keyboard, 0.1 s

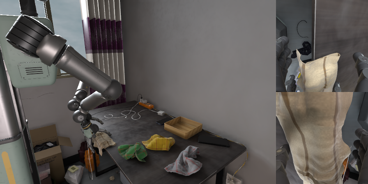R -266 541 893, 39 88 26, -74 47 -48, 122, tips 0 -71 145, 23 69 147, 0 69 147, -23 69 147. L -341 507 1004, 40 88 25, 74 -47 47, 122, tips 0 71 145, 23 -69 147, 0 -69 147, -23 -69 147. Base. Camera 1255, -1 23 97, 100 4 0

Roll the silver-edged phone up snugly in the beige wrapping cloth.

R> a1 s2 x1 L> x1
